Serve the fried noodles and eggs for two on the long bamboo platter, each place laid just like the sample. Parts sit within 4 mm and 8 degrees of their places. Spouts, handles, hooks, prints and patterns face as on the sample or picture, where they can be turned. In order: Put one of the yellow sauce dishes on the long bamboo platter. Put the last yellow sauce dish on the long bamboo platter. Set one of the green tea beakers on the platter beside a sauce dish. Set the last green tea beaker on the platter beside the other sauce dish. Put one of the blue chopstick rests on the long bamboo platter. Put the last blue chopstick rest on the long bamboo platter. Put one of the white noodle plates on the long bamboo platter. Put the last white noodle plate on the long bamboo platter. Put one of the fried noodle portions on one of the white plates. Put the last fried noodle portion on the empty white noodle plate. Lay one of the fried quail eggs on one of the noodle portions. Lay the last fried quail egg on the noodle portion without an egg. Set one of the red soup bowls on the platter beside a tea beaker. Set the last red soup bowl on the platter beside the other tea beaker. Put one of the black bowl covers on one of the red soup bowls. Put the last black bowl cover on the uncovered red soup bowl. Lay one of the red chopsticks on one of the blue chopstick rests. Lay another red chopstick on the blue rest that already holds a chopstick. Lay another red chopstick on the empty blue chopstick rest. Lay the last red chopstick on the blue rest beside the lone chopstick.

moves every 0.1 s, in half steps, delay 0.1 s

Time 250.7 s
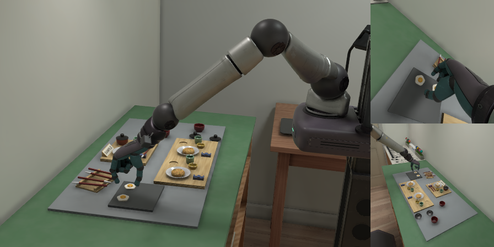C520 R460659547501600500402500520028t514516624i515577625m507543574r490540566l479539560e556552548

R498508491498498502500
hold
hold
hold
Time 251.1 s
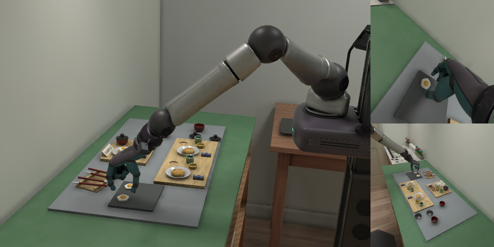C520 R459661545500600500402500519028t514516624i515577625m507543574r490540566l479539560e556554548

R502512500500502500500t501500500
R502524500500506500500t501504500i501496500m500500499r500500499l500500499
R502532500t500500501i501500500m500500501r500500501l500499500
R502528500t500504500i500496500m500500499r500500499l500500499
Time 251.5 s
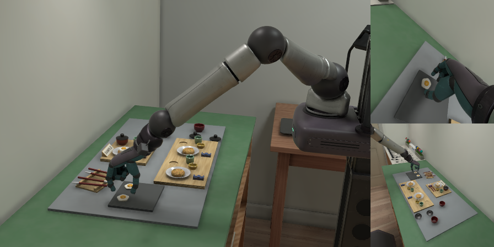C520 R459663545500600500402500520026t515518624i515575625m507543573r490540565l479539559e555556546

R502518500t500499500i500501500m500500501r500500501l500500501
hold
Ri500502500
hold
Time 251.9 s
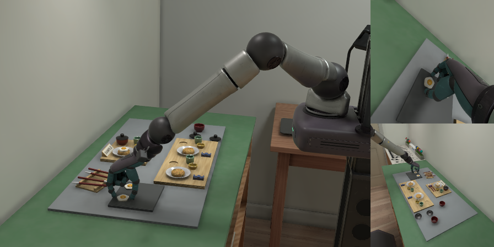C520 R459666545500600500402500521026t515518624i515576625m507543574r490540566l478539560e555558546

hold
Rt500512500i500489500
hold
Rt500511500i500489500
Rt500502499i500497499m500500499r500500499l501500499
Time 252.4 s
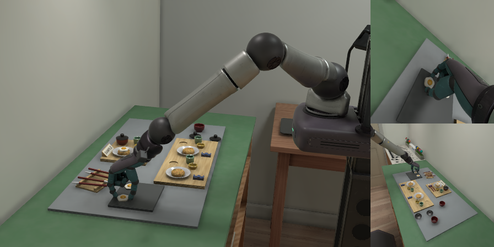C520 R459667545500600500402500521012t515527624i515567625m507543574r490540566l478539560e555558546

Rt500502499i500498499m500500498r500500497l501501498
Rt500502500i500499500m499500500r500500499l501500500
Rt500501500i500498500m499500500l500500499
Rm500500499r500500499
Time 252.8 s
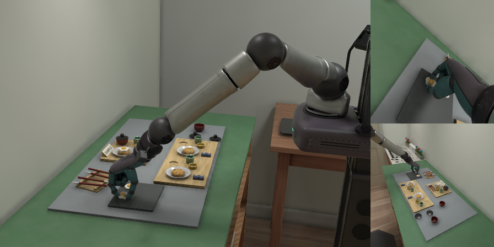C520 R459667545500600500402500521008t515530624i515564625m506543574r490540565l479539559e555558546

Rt500501500i500498500m500500498l500500498
Rm500500498r500501498
Rm500500498
R504490503t500502500i500498500m500500502r500500502l500500502
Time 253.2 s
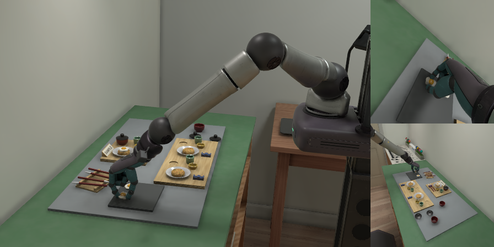C520 R459667545500600500402500521006t515531624i516562625m506543571r490541563l479539557e555558546

R504476503m500500501r500500501l500500501
R512458512m500501503r500500502l500500502
R524444525t500501500m500501500r500500499l501500500
R545444545m500500499l501500499
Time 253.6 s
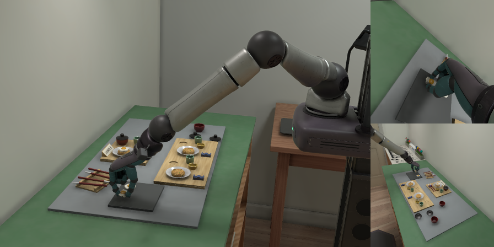C520 R460663546500600500402500521005t515532624i516561625m506544573r490541565l478539559e556554547

R567454565
R584470583500498500500
R596484595i500501500
R600492600
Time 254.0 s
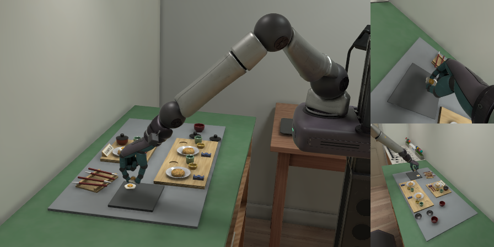C520 R469656556500600500402500521004t515532624i516560625m506543572r490541564l479539558e561542552

R601496602500498500500r500500501
R602498600m500500501
R600498598500498500500t500499500l500500501
R593500590
